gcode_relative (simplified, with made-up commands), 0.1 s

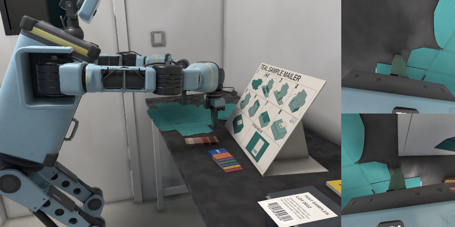R 644 -115 842, 1 0 -100, -1 -100 0, 0. L 643 290 842, 1 -1 -100, 0 -100 1, 0. Base. Camera 186 -1104 1235, 25 92 -30, 96 -27 -5

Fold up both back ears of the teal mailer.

T1 G91 G1 X1.5 Y2.5 Z0.5
T2 G91 G1 X1.4 Y-3.5 Z0.5 A0.0 B0.0 C0.0 S0.1
